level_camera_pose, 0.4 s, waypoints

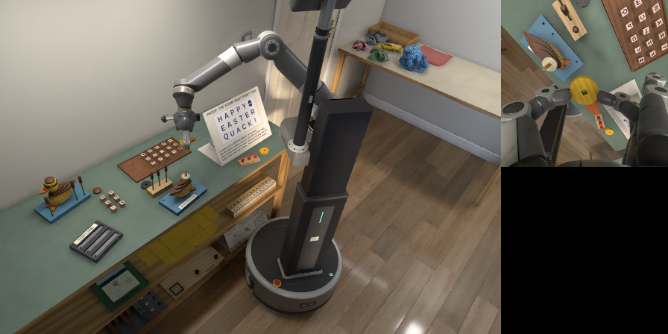R -207 1123 1397, -1 100 3, -20 -3 98, 38, tips 0 -32 158, 30 105 172, 0 29 160, -30 95 177. Base. Camera 2202, 6 67 74, 100 -8 0
R448781599499600503480497598038t500500500i500500500m500500500r500500500 B500500500

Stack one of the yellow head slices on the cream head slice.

R450794574498600502459497591023t500506497i500503498m500489496
